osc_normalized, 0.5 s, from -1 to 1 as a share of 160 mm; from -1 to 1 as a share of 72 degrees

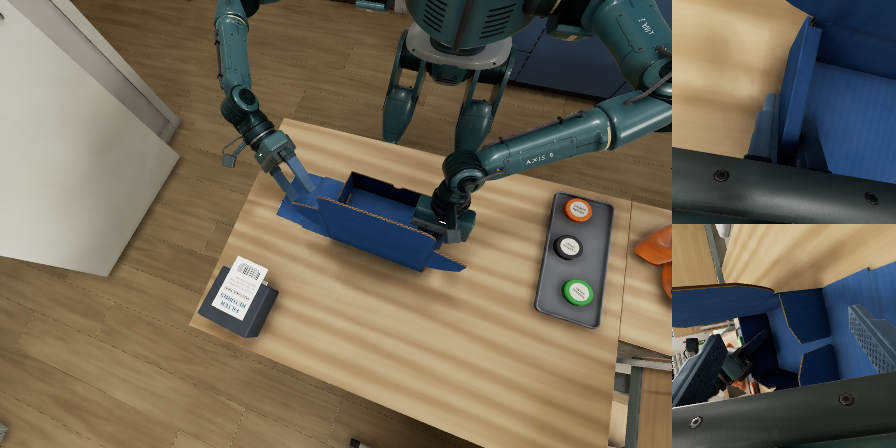R 575 -230 974, 50 72 -48, -4 -54 -84, 104. L 592 66 885, 46 -2 -89, -7 -100 -1, 9. Base. Camera 795 -3 1583, -27 -20 -94, -32 94 -11

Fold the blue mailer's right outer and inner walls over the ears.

[-0.031, -0.421, -0.213, -0.122, 0.005, 0.008, -0.64, 0.000, 0.007, 0.002, -0.038, 0.006, -0.002, 0.84, 0.000, 0.000, 0.000]
